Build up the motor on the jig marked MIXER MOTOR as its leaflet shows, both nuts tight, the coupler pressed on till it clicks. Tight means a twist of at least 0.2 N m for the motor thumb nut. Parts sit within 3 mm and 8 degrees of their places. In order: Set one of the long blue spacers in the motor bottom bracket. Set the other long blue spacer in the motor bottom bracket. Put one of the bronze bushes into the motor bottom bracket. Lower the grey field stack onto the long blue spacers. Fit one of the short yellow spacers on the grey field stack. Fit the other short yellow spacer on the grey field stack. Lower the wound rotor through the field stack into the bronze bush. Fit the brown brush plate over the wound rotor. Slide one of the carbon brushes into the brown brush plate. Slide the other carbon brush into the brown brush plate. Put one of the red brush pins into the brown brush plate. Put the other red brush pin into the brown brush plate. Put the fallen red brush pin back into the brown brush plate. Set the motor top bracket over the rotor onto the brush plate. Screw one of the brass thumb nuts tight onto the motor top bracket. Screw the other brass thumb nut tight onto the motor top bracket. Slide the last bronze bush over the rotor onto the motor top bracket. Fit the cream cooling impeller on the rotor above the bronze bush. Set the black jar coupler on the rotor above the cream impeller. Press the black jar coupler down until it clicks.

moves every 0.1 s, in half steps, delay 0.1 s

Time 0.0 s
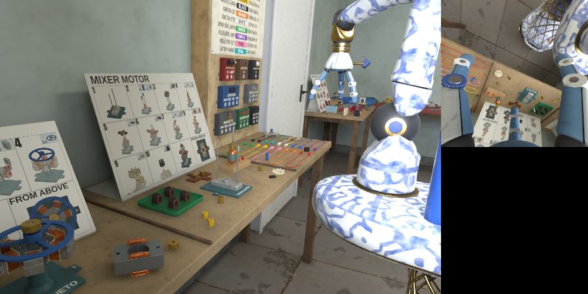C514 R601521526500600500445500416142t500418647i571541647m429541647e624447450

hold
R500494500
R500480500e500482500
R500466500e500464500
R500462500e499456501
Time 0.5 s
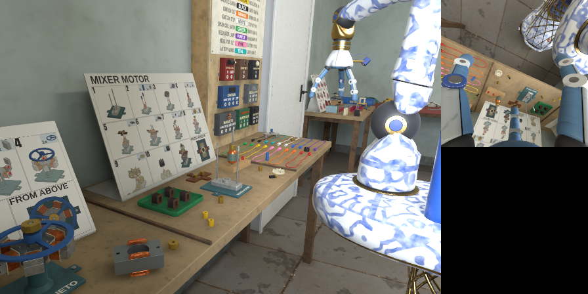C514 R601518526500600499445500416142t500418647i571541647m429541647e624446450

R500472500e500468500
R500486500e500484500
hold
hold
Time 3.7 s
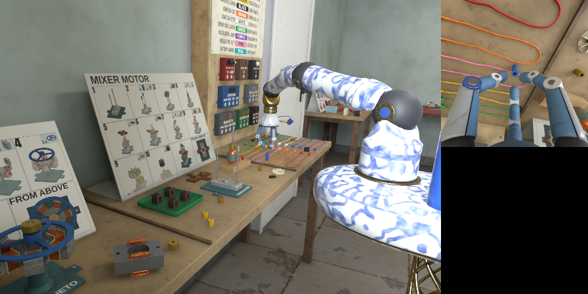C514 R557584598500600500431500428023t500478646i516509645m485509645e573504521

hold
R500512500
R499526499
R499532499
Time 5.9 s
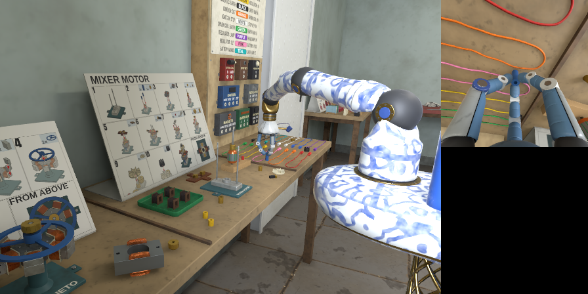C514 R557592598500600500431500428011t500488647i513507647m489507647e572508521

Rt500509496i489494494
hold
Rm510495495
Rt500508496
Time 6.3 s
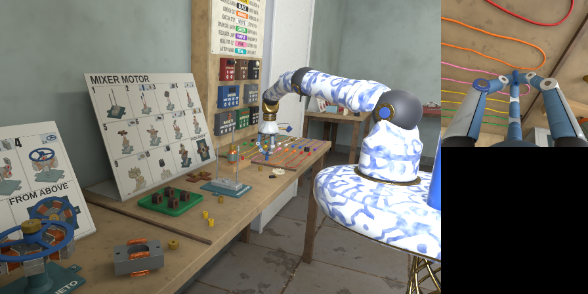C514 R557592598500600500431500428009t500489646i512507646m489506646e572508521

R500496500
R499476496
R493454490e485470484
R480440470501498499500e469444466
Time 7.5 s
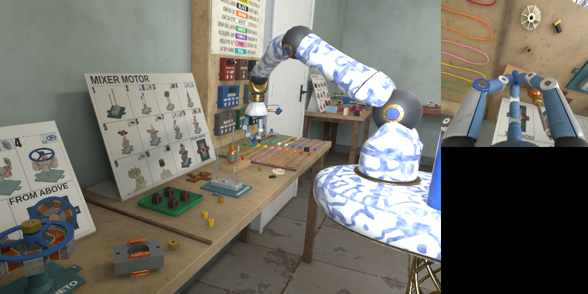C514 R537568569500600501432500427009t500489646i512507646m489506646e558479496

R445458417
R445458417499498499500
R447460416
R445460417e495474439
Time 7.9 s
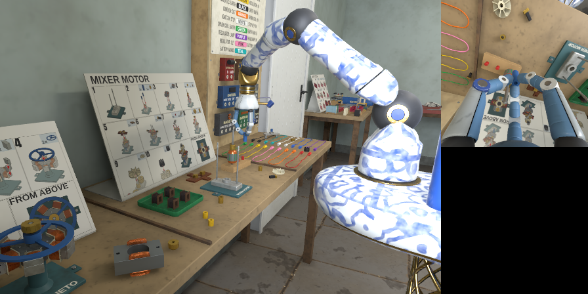C514 R525559551500600501433501425009t500489646i512507646m489506646e555470481

R445458417e495478442
R445458417497498500500e498478445
R448458417e502480449
R448462417e503484451
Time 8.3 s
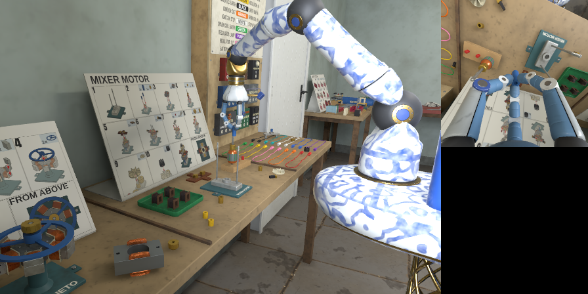C514 R513550533500600501434501425009t500489646i512507646m489506646e554464468

R446464419500498500500e503488453
R446474422e500492459
R453490429e496498466
R471516454e491506478
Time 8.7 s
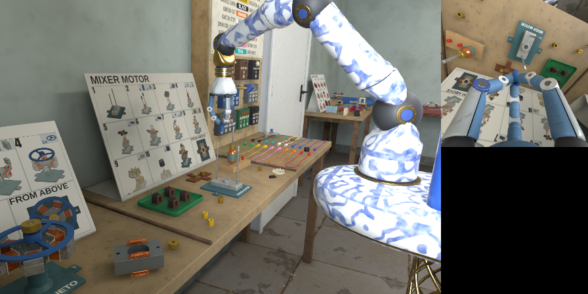C514 R502544517501600501435501424009t500489646i512507646m489506646e555461458

R487532480e490510493
R497526497499498501500e493506501
hold
hold
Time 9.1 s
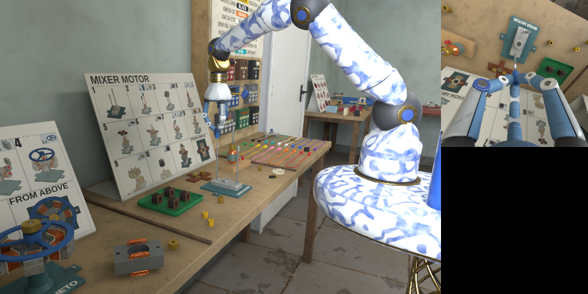C514 R499548512500600500435501424009t500489646i512507646m489506646e553463455

hold
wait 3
R500502500i489493494m510496495
R501504501497500500500
R503508503
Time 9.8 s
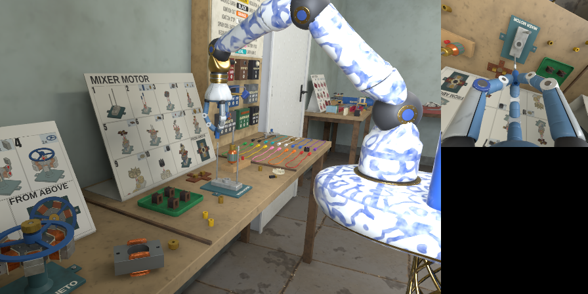C514 R499549512500600500435500424009t500489646i513507646m490507646e553463456

R503510503497500500500
R501510501
R501508501
R501508501
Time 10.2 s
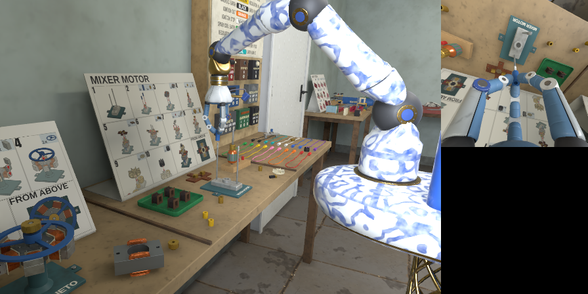C514 R500551513500600498435499424009t500489646i513507646m490507646e552463457

R500508500
R500510500
R500510500
R500508500
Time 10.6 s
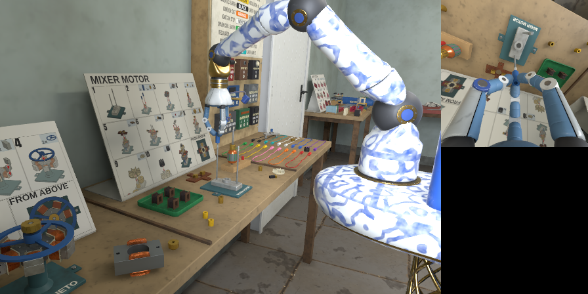C514 R500553513500600498435499424009t500489646i513507646m490507646e552464457

R500508500i488495494m509495495
R500508500
hold
hold
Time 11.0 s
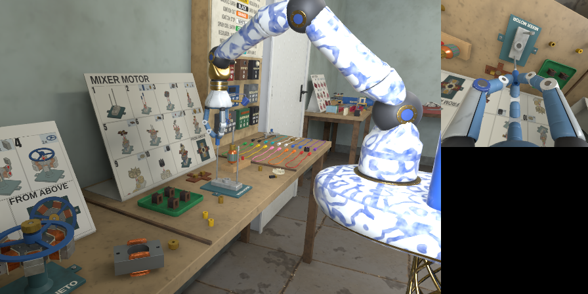C514 R500555513500600498435499424009t500489646i513507646m490507646e551464457

hold
R500514500
R500530500
R500548500
R500560500
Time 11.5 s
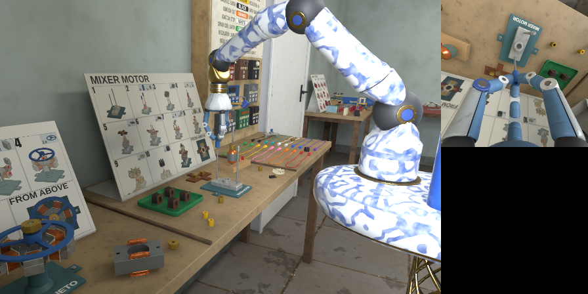C514 R500558513500600498435499424009t500489646i513507646m490507646e550465458

R500570500e477528505
R500574500e474532505
R500570500e477532508
R500560500e481528509
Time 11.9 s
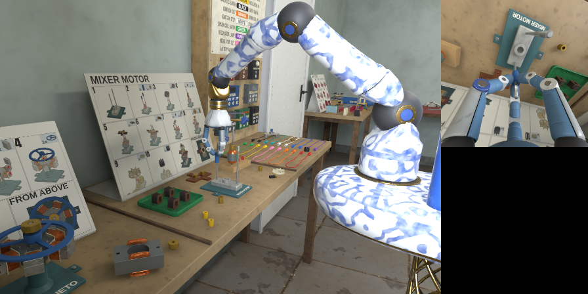C514 R500572513501600498435499424009t500489646i513507646m490507646e546471459

R500546500e487520507
R500532500e490514504
R500516500
hold
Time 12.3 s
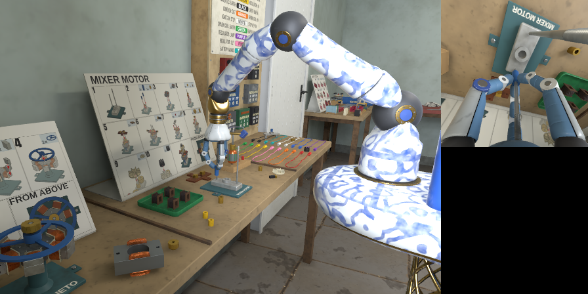C514 R500582513500600498435499424009t500489646i513507646m490507646e543476460

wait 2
R500498500t500504498i494497497m505497498
Rt500501500i499500500m501500500
R500498500t500499500i501500500m499500500
R500498500t500498500i501501500m499501500
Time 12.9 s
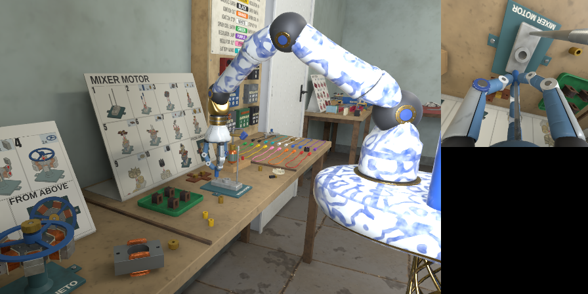C514 R500583513500600498435499424010t500489646i513508646m489507646e543476461

Rt500498499i502501499m498501499
R500496500t500497499m498502499
R500476500t500491500i506504500m493504500
R500450500i505503501m494503501
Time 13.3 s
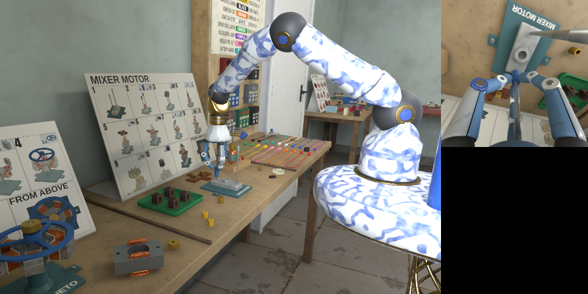C514 R500583513500600498435499424014t500487646i515508646m488508646e543476460

R501424499i503502501m495502501
R501406501
R505396506499502499500e529464490
R512400516499506499500m499500500e527468494
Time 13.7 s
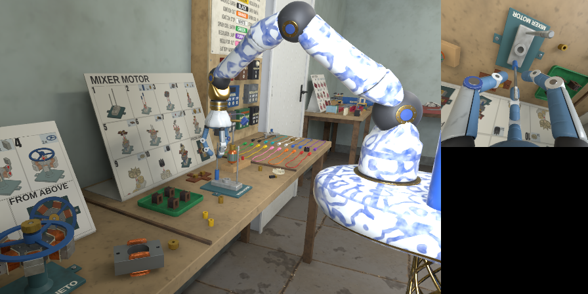C514 R500568513500600499435499424028t500478646i519511647m482511646e548469459

R530428541500526500500e521478511
R547462568500546500500e512492524
R558496583500556500500e502506534
R560518586500558500500e494516538
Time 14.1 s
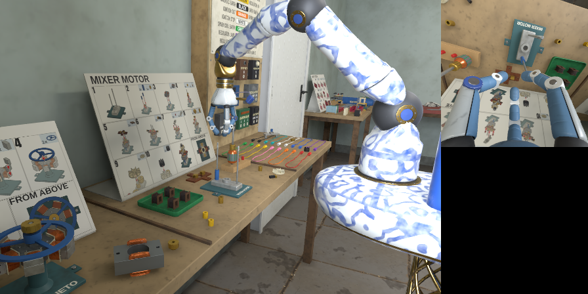C514 R506552521500600498423499437028t500478646i519511647m481511647e552464460

R562528584500560500500e491522544
R560530586500560500500e491526546
R560530586503558500500e491530549
R560528586503558500500e494532552
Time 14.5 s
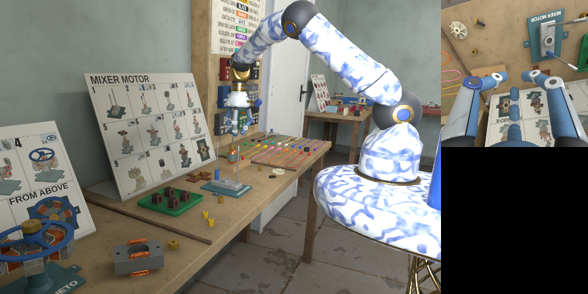C514 R519557539499600498403499476028t500478646i519511647m481511647e551468470

R562528584501558499500e496534558
R561528583501558499500e498538559
R558526580503556500500e502540558
R552524574503550500500e506538557
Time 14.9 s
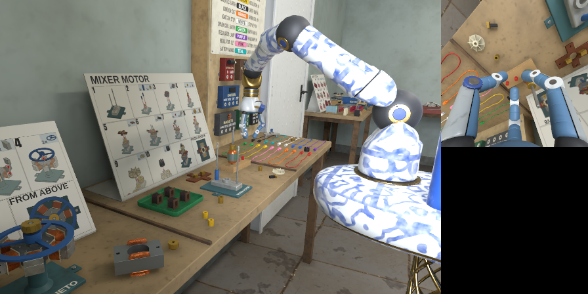C514 R532563557500600499402500518028t500478646i519511647m481511647e550476482

R542520560501536501500e508530547
R531514542501522501500
R516508520
R505502506501502499500
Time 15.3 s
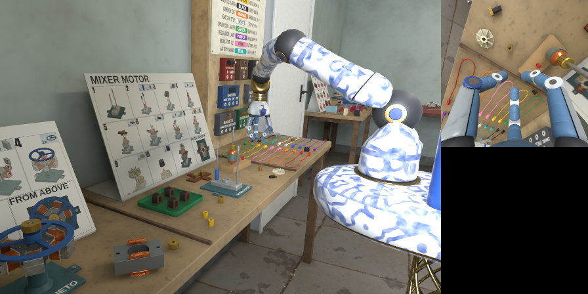C514 R541568570499600500411500545028t500478646i519511647m481511647e552483492

hold
hold
hold
B501497500
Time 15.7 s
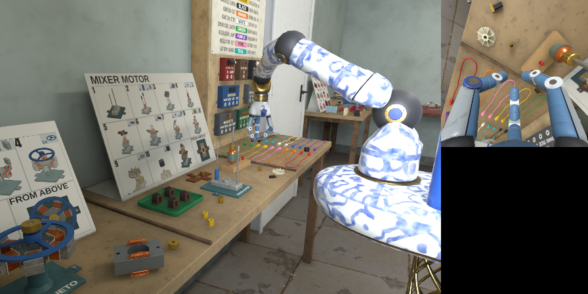C514 R542568570500600500411500546028t500478646i519511647m481511647e552483493

B502491500
B503485501
B505479501
B506473502
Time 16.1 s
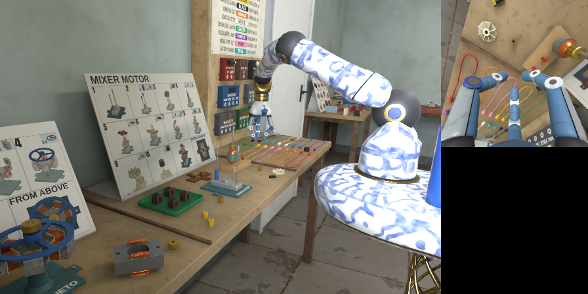C514 R543568574500600500411500546028t500478646i519511647m481511647e553483496

R499500501 B507467502
B508461502
B510456502
B511451502
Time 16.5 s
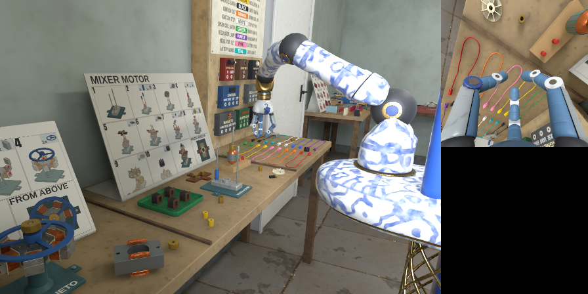C514 R548568588500600501411500545028t500478646i519511647m481511647e558483508

B512447503
B513443503
B514439503
B514435503
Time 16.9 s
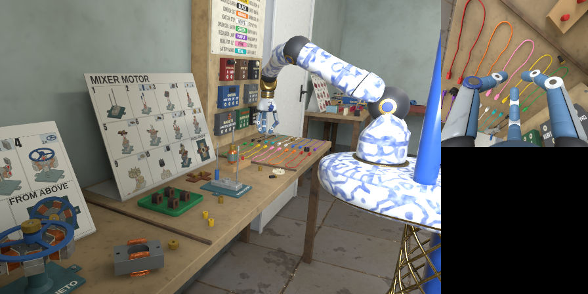C514 R555568610500600501411500545028t500478646i519511647m481511647e566483529

B515433504
B515431504
B516429503
B516428503
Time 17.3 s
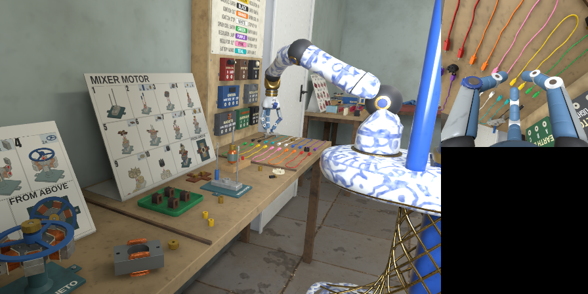C514 R564568636500600500410500544028t500478646i519511647m481511647e575483555

B516428504
B516428504
B516429504
B516430503
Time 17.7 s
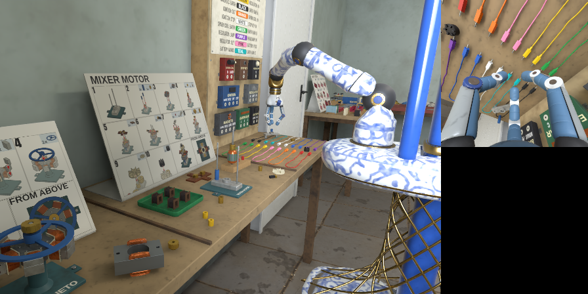C514 R573568665500600500410500543028t500478646i519511647m481511647e585483584

B515432503
B515434503
B514437504
B513440504
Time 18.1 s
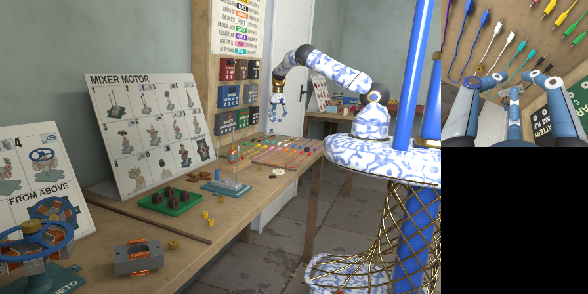C514 R582568693500600500409500542028t500478646i519511647m481511647e595483612

B512444503
B512448502
B511453502
B509458502
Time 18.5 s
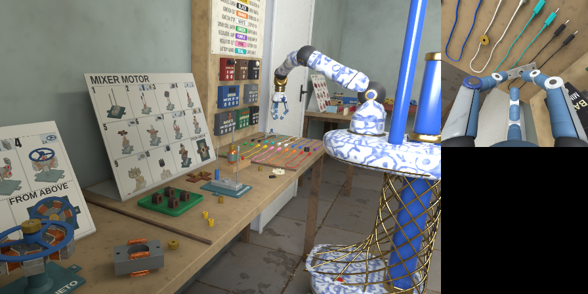C514 R588568715500600500409500541028t500478646i519511647m481511647e602483635

B508463502
B507469502
B506475501
B504481501
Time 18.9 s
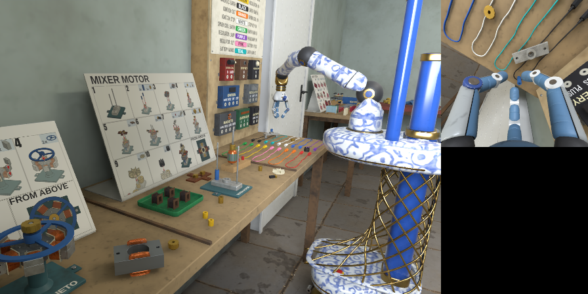C514 R592568729500600500409500540028t500478646i519511647m481511647e607483650

B503487501
B502493501
hold
hold
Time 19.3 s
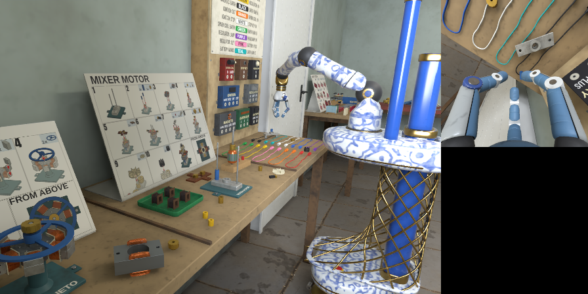C514 R593568733500600500408500540028t500478646i519511647m481511647e609483656

hold
hold
R489512522501500504500
R476526543502500509500
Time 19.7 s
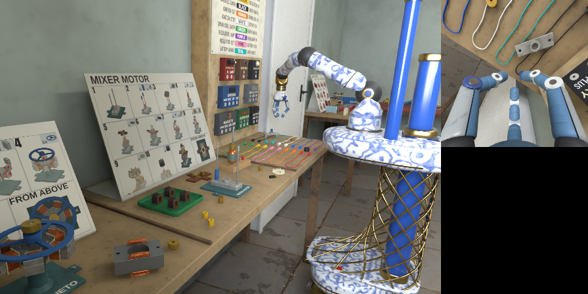C514 R593568733500600501408499540028t500478646i519511647m481511647e608483656

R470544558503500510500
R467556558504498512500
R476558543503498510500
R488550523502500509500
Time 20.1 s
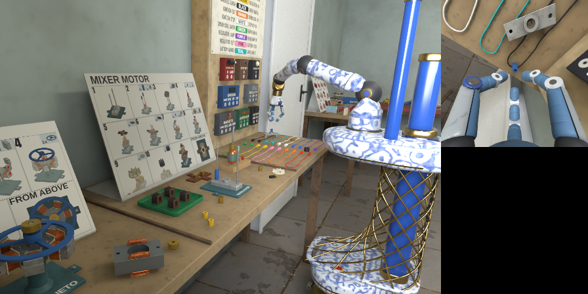C514 R587578745493600502408492540028t500478646i519511647m481511647e611493666

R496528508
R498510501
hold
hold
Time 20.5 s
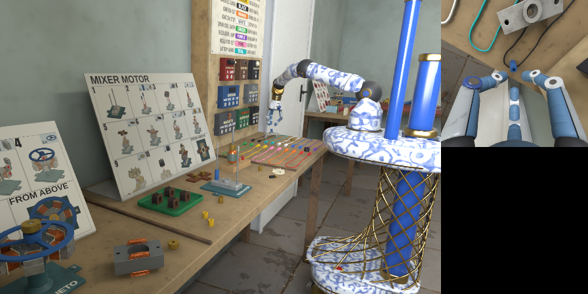C514 R586584747490599503409490540028t500478646i519511647m481511647e612497670

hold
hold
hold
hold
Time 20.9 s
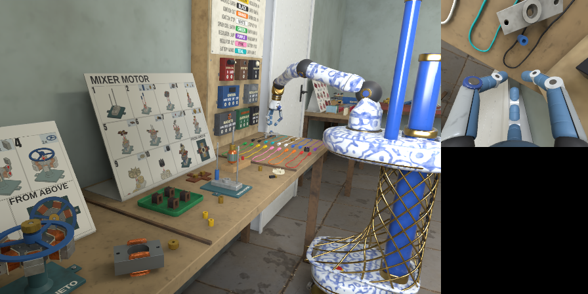C514 R586583747490599503409490540028t500478646i519511647m481511647e611497669

R502498480502492493500
R500498459503484485500
R496496441505478481500e462484441
R493498438506476479500
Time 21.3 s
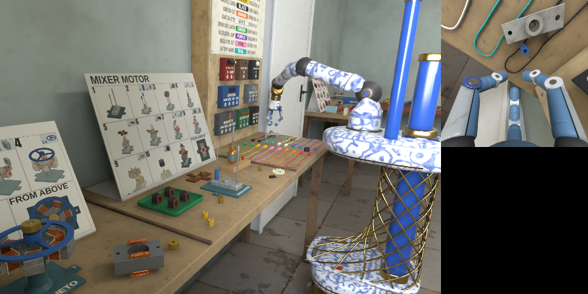C514 R586583743495600504406494534028t500478646i519511647m481511647e609495665

R487498449504484486500
R481498467
R486500486
hold
